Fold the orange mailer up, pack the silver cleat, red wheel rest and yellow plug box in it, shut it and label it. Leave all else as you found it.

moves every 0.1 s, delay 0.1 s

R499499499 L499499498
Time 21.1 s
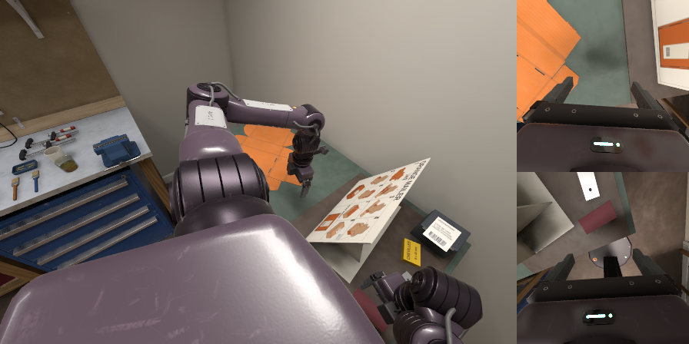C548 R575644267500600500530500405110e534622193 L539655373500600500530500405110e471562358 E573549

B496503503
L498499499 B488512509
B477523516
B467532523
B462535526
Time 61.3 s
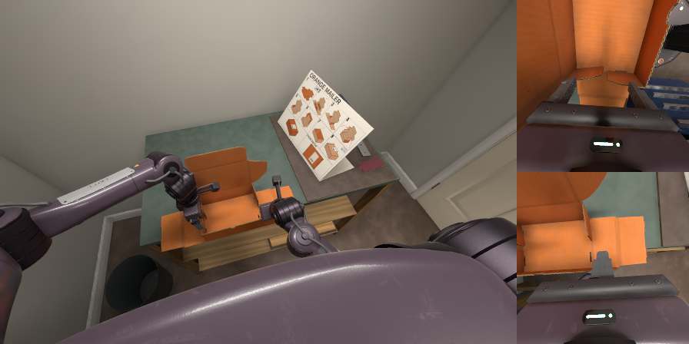C556 R515667326486586549596500527000e585614237 L448674323500600502526502404098e400580272 E484556

R513530477504500501500e512486481
R505538488504501501500e501497492
R498528501
R495512512500500500500
R495505519495500499500
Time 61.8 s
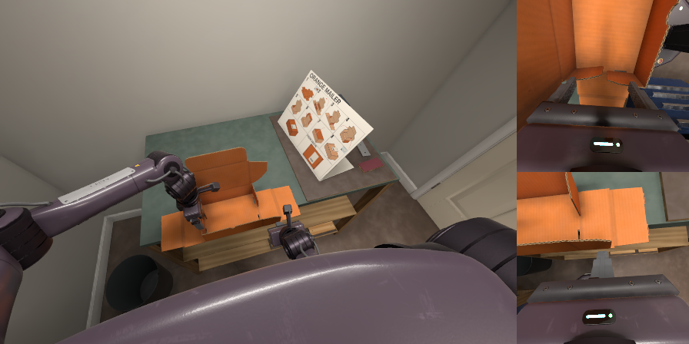C556 R520682318485582555596500527000e589610230 L448674323500600501526501404098e401580273 E484556

R495506520491500498500
R491505521490500497500
R487505520489500497500
R481505517489500497500
R477505513489500497500
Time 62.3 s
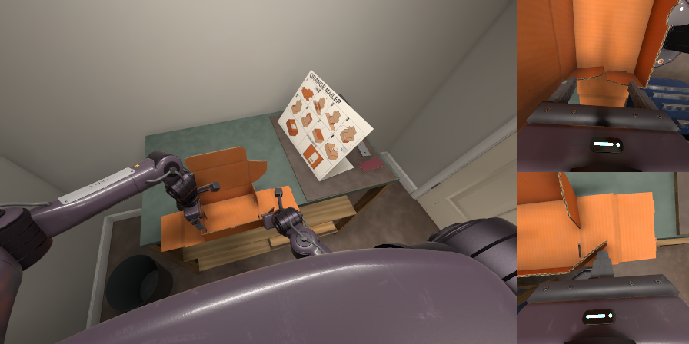C556 R516685327488590542596500527000e579617237 L448674323500600502527502404098e400580272 E484556

R474505507489500497500 L500509495498500500500
R473505502489500497500
R475502498490500497500
R477500494490500498500
R481500491491500498500
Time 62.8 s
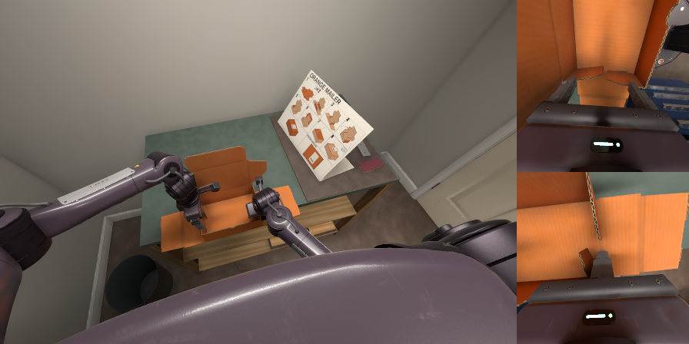C556 R503688331494597523596500527000e564622250 L448674323499600502527502404098e400580272 E484556

R484500488492500497500
R487500486493500498500
R490500485495500499500
R493500484
R496500485
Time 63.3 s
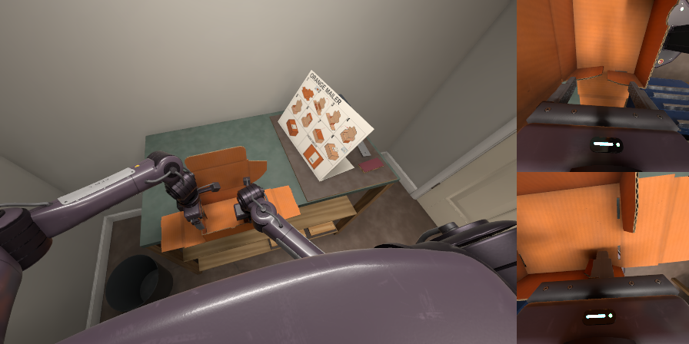C556 R494688324497600509596500527000e557622254 L448674323500600502527502404098e401580272 E484556

R499500491
hold
hold
R506500511502500501500
R514500523504500501500
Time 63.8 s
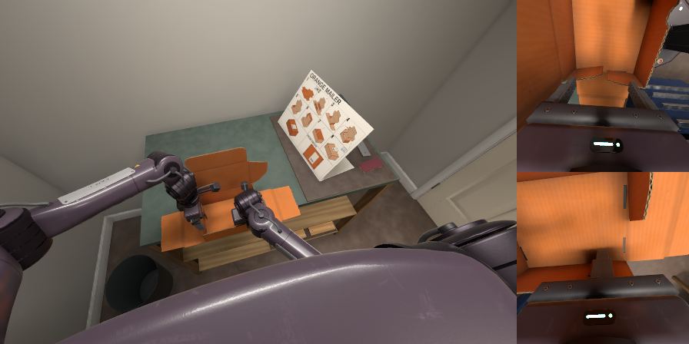C556 R493688320498600508596500526000e558622253 L448674323500600501526501404098e401580272 E484556

R522500523509500502500
R527499517513500503500
R530495512515500504500
R531491511517500505540
R532492507517500505540
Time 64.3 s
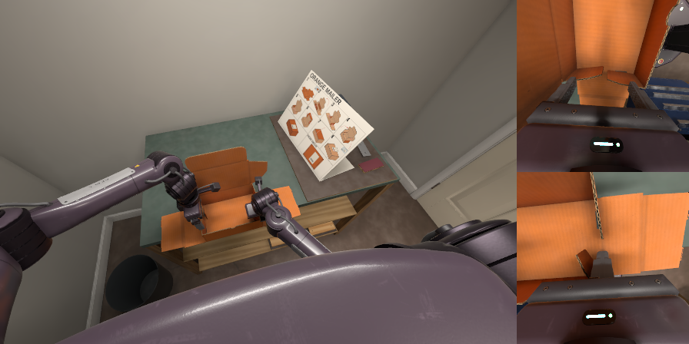C556 R505687330493596526596500526000e567621248 L448674323500600502526502404098e401580272 E484556

R532496502517500505540
R532500497518500504540
R532502494518500504540
R530503492517500505540
R530504492517500505540
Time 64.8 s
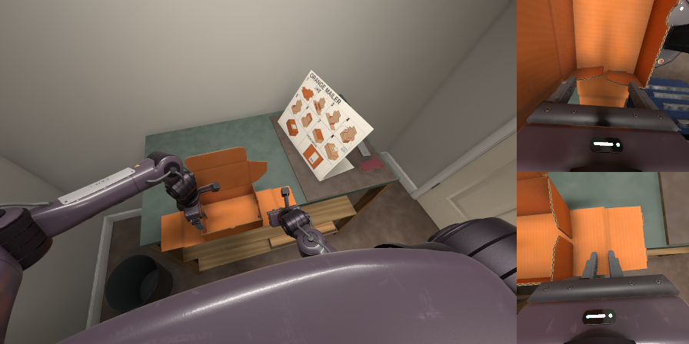C556 R523685331485582556596500527026e585613233 L448674323500600502526502404098e401580272 E484556

R530504491517500504529
R530503491518500504500
R531503491518500505500
R531502490517500505500
R530502490517500505500
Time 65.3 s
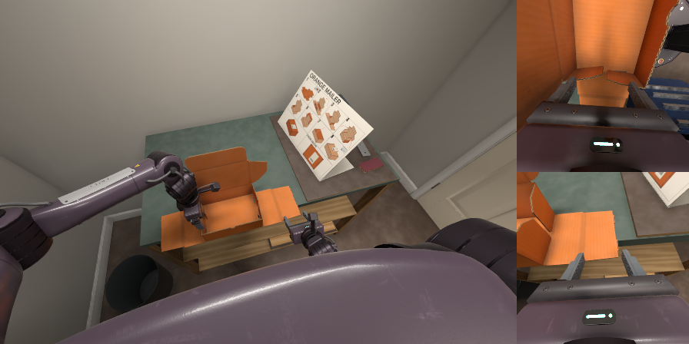C556 R540687327478558579596500527070e595604224 L448674323500600502526502404098e401580272 E484556

R528505491517500504500
R516521496510500503500
R502535505503500501500
R493526522
R490507534
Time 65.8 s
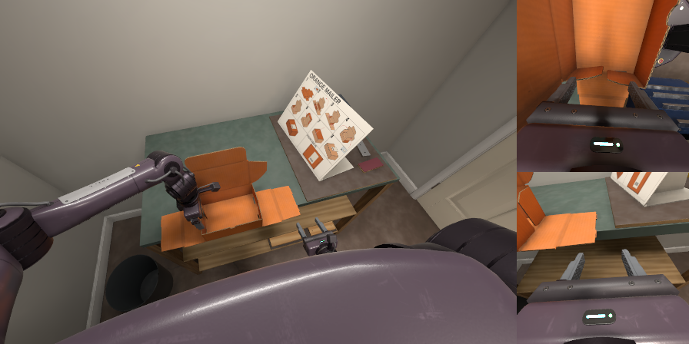C556 R550698326475538589596500527070e589609228 L448674323499600501526502404098e400580273 E484556

R493482526500495500500e516497516
R496463511499489500500
R494456503496486498500
R488456502493486497500
R480458500490488496500
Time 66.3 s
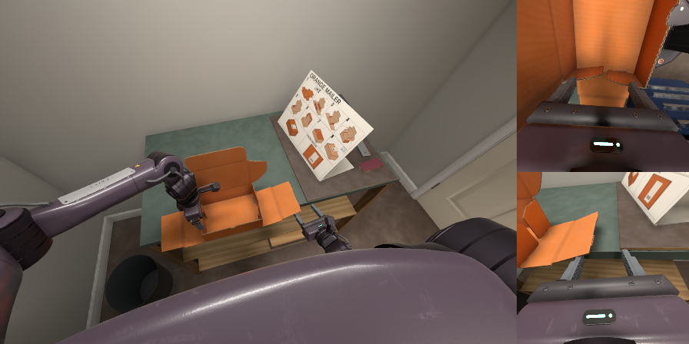C556 R547686335464540584592500540070e601603233 L448674323499600502527502404098e400580272 E484556

R474459498489490494500
R467463495488493493500
R463468493487495492500
R461474491487498492500
R459481489487501492500
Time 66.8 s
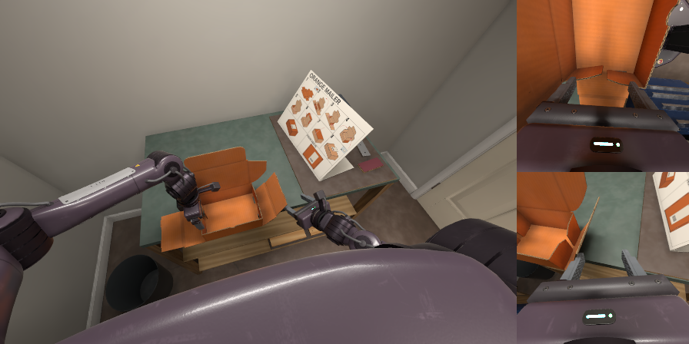C556 R532665333457561566584500555070e614592240 L448674323499600501527502404098e400580272 E484556

R458488488486504492500
R460494489486505492500
R467501490486506492500
R474507491486508492500
R478514492486509493500
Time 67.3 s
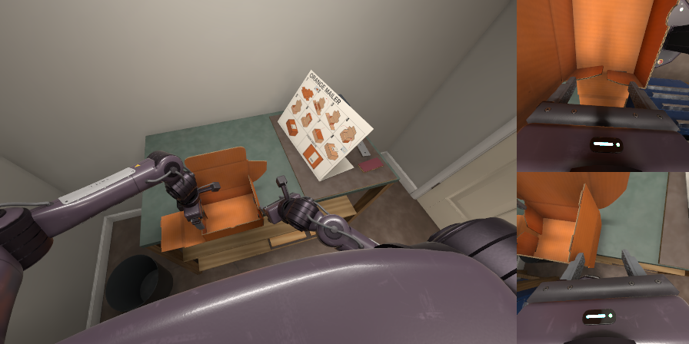C556 R512660327472582550588500548069e599608246 L448674323500600502527502404098e401580272 E484556

R480520492486509494500
R485526494487509495500
R491529496489509496500
R499528498492509497500
R504527503496507499477
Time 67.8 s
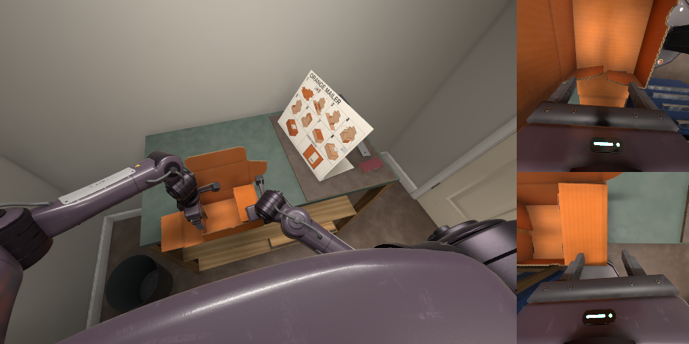C556 R503671324489595531594500533069e580618251 L448674323500600502527502404098e401580272 E484556

R500525521505504502500
R493523539513502504500
R490520549518501504500
R492518547518501504500
R497510530512501503500
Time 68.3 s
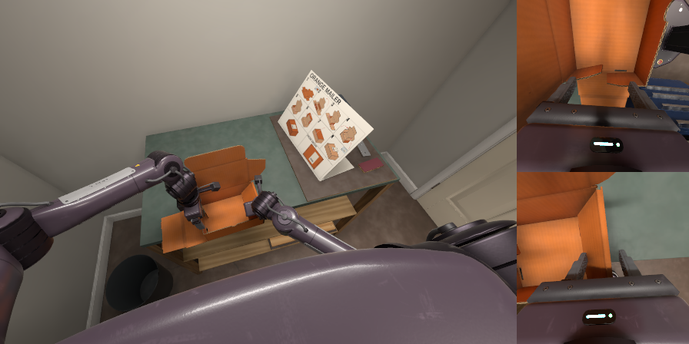C556 R500684337488590542596500527051e578619261 L448674323500600501527501404098e401580272 E484556

hold
hold
R502500500500500500461 L499509495
hold
hold
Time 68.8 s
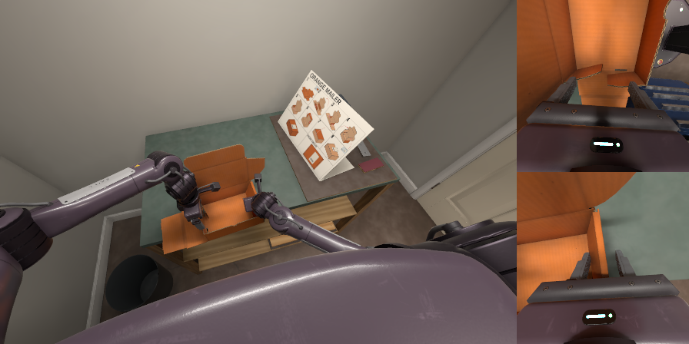C556 R499686344485585551596501527047e578618265 L448674323500600502527502404098e401580272 E484556

hold
hold
hold
hold
hold
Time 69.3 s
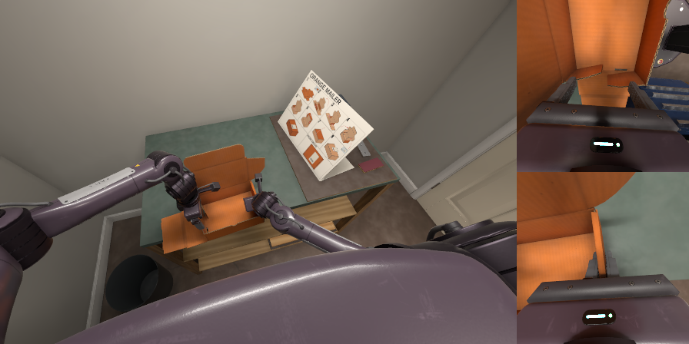C556 R499686344485585551596501527010e578618264 L448674323500600502527502404098e401580272 E484556

hold
R500499501
hold
hold
R500498501
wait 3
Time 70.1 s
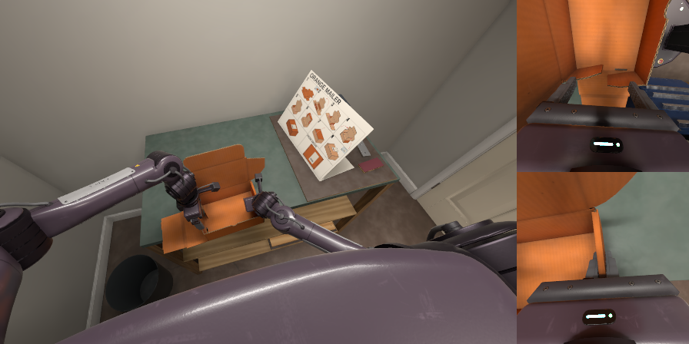C556 R499686344484585551596501528010e578618264 L448674323500600502527502404098e401580272 E484556

R500499501500502499495
hold
hold
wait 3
R502499496
R503499492
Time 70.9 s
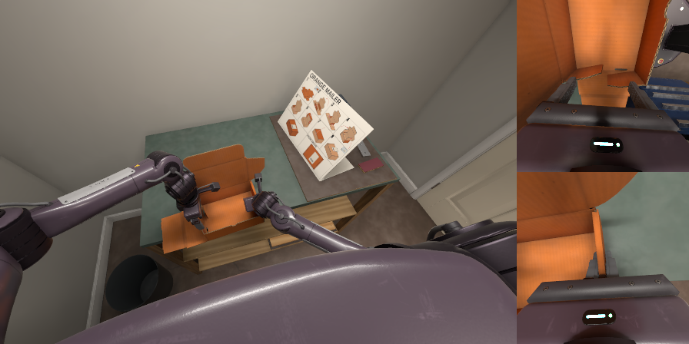C556 R499685344484585551596501529009e578618264 L448674323499600502527502404098e401580272 E484556

R503500489
R502499489 L499507495
R501499492 L498495495
L497483494499498500472e494490500
L493483493503493497500e484490490
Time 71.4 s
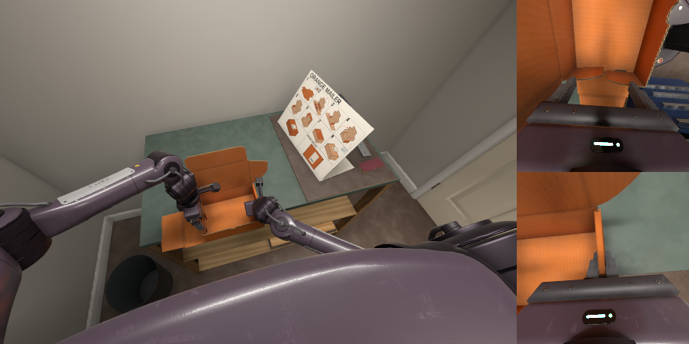C556 R501685340487585551597500526009e581617263 L448673322500600501526501403098e400579271 E484556

L487493490507488496500
R500499499 L484499488508486495500
R499499502 L484499488509485494500
R498500504500499500500 L484500489509485495500
R499500503 L485501490509486495500
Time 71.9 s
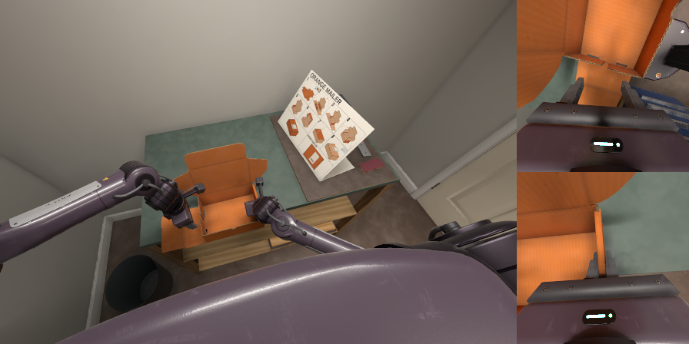C556 R501685340486585551596500526009e581617263 L442669317506599513546509412070e388577258 E484556

L486501490509486495500
L486502488509486495500
R500499499 L487503487510486494500
L487505487510486495500
L488506487509486495500
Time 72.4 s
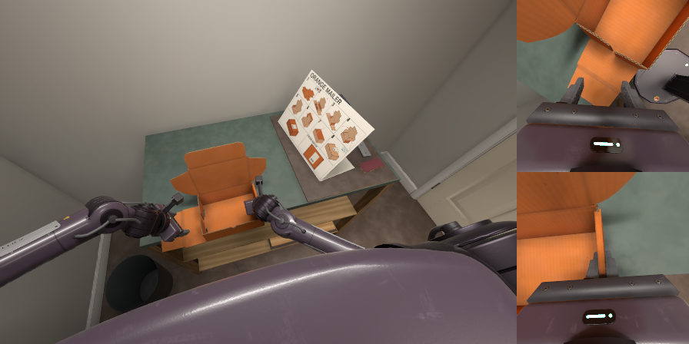C556 R501685341486585551596500527009e580618263 L433670311509594534572518433070e378574234 E484556

L489507487509486495500
L491508486509486495500
L492509486510486495500
L491509487510485495500
L491509486509485495500
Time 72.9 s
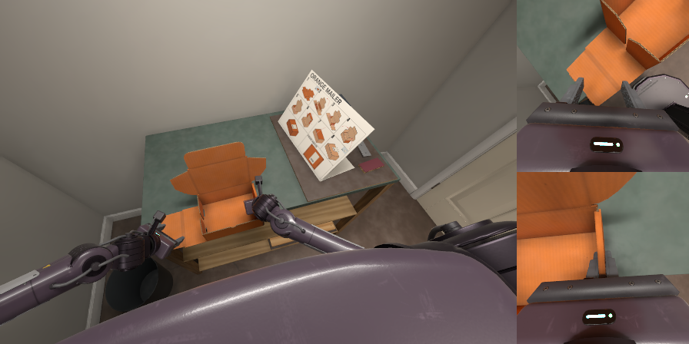C556 R500685341486585551596499527009e580618263 L427675304506586550587520455070e377572223 E484556

L491509486509486495500
L491509487510486495500
L492509486510486495500
L491508486510485495500
L491508486510485495500e506513499
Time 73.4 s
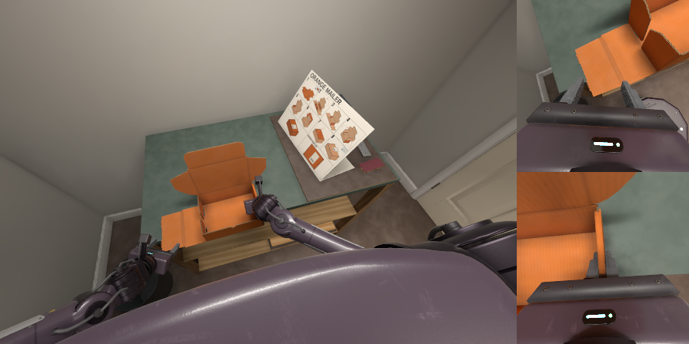C556 R500685341486585551596499527009e580618263 L422680297498576565598516484070e378575217 E484556

L491509486509486495500
L490509486509486495500
L490509485510485496500
L490509485510485496500
L492508486508487495500
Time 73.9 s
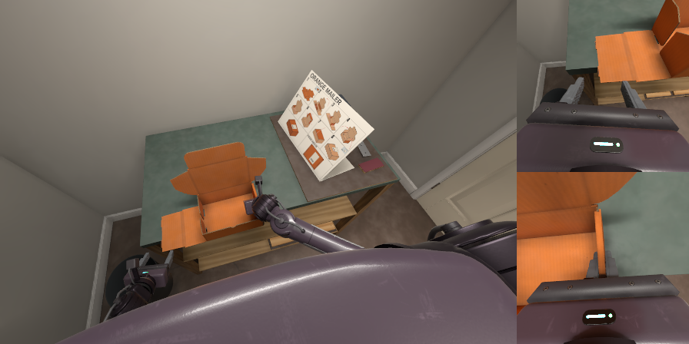C556 R500686341486585551596499527009e580618263 L416685289485564575599506514070e382584215 E484556

L495504491505492497500
hold
hold
hold
hold
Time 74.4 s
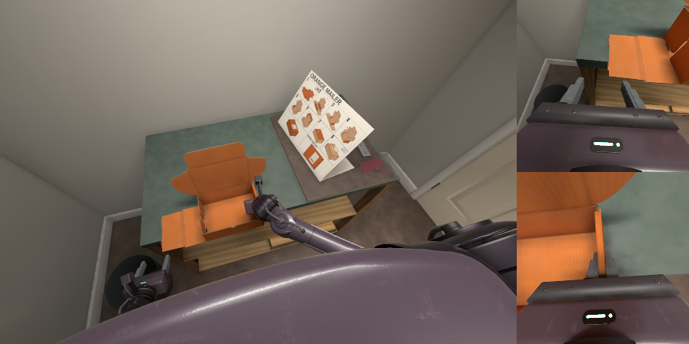C556 R500686342486585551596499527009e580618264 L413688286479559578596500527070e385588214 E484556

hold
L502499499
hold
L502499499
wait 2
L501519500500499500500
L501537504
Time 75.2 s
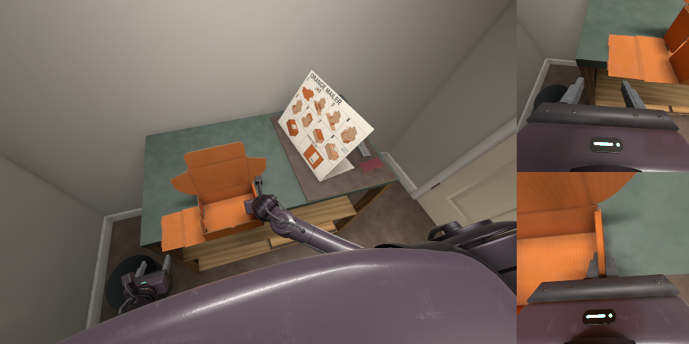C556 R500686342486585551596499527009e580618263 L413689286478559578596500527070e385588213 E484556

L497527520
L492506532e501504516
L493481525500502501500
L499462510499505500500
R501499498 L505455504497508499500
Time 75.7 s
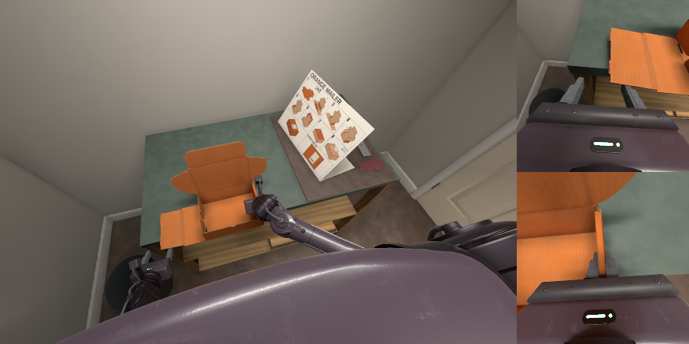C556 R500685341486585551596500526009e580618263 L411693296479559578597500525070e388593218 E484556

L510456505495509499500
L517458507493508499500
R502500500501499499500 L523460510492507499500
L530463512490506498500
L535468513489505498500
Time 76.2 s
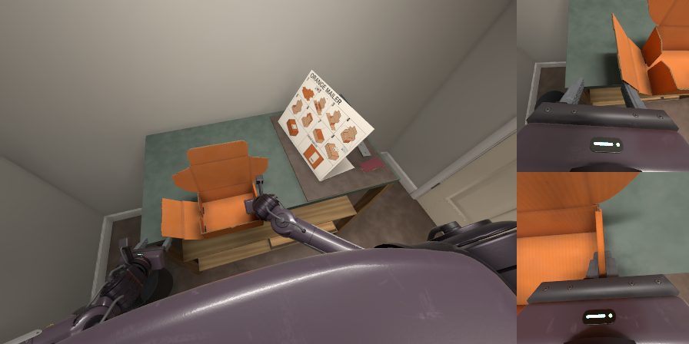C556 R501685342486585550597501526009e580618263 L419670300492569572599501511070e378574214 E484556

L539475512489503499500e498498516
L541481511489500499500
L541488512489499499500
L540494511489498499500
L534500509489497499500
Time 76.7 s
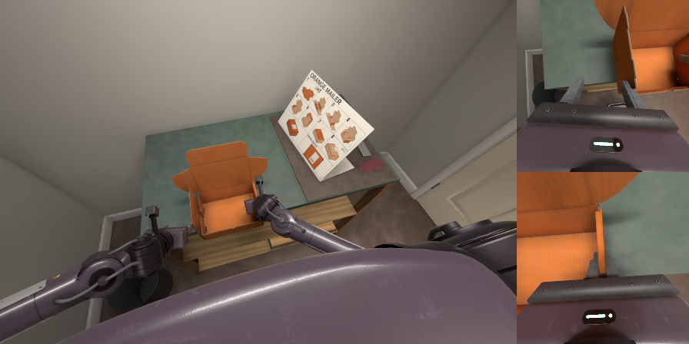C556 R501685342486585550597500526009e580618263 L440660307495583556600500508070e378575223 E484556

L527506507489496499500
L524513506488494498500e530537533
L522519505488492498500e533535532
L517524503490492498500
L511528501491493498500
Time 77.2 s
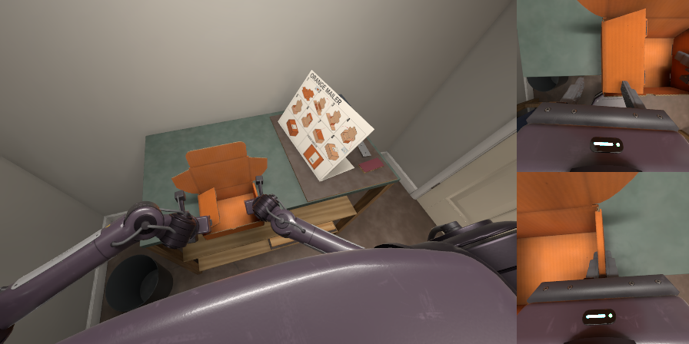C556 R501686342486585551596499526009e580618263 L452666310493593537598501517070e391593240 E484556

L503529499492493498500
L496527499495493498476
L491524515504495501500
L487524535513497504500e495491510
L485520546517499505500e495487518
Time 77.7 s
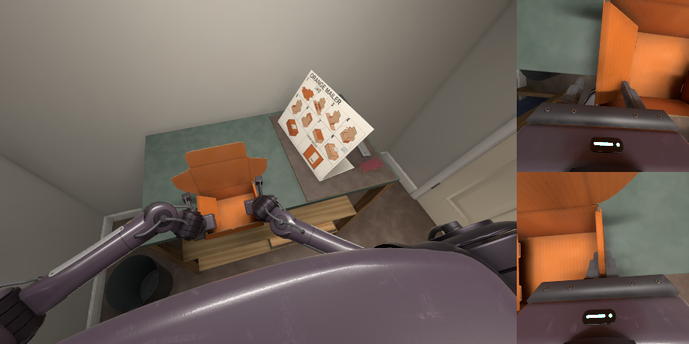C556 R501685342487585552597499526009e580618264 L451682318490593535596500528063e397598246 E484556

L484516546518500506500e499489519
L489509529513500504500
L495502510
hold
L499499499501500501462
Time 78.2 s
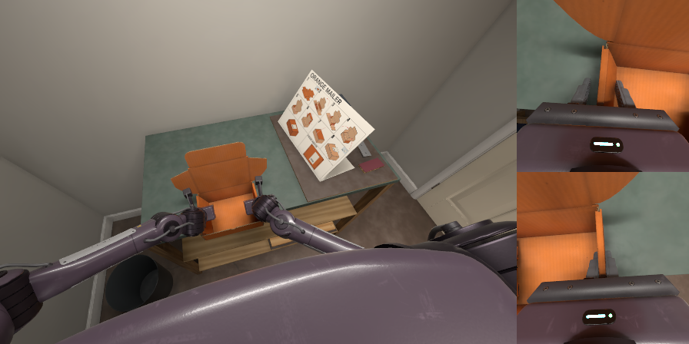C556 R500685341486585551596500527009e580618263 L447686330486585551596500528046e397595250 E484556

hold
L499499500
hold
hold
hold
